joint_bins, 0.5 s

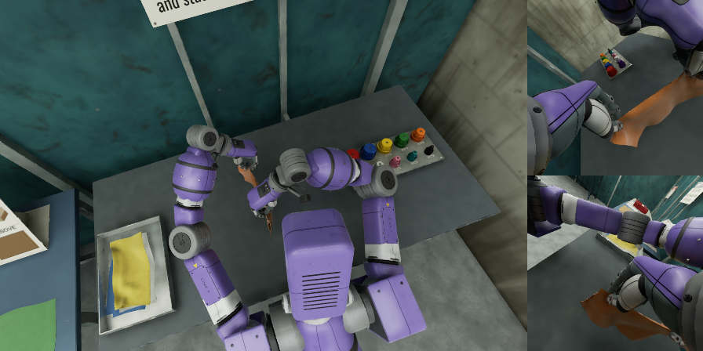R joints 142 24 -61 100 113 -84 -6, 438 44 167, -1 -1 -100, 0 100 -1, 0, tips 18 42 122, 23 55 125, 6 47 126, -11 43 56. L joints 144 19 -66 53 113 -97 -45, 610 46 168, -1 1 -100, 0 100 1, 0, tips 17 -38 123, 23 -54 125, 4 -48 126, -10 -43 55. Torso joints 190. Base. Camera 125 79 989, 46 -8 -88, -30 -95 -8

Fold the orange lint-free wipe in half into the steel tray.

128 128 128 128 128 128 128 0 128 128 128 128 128 128 128 128 128 128 128 128 128 128 128 128 128 128 128 1 128 128 128 128 128 128 128 128 128 128 128 128 128 113 194 128
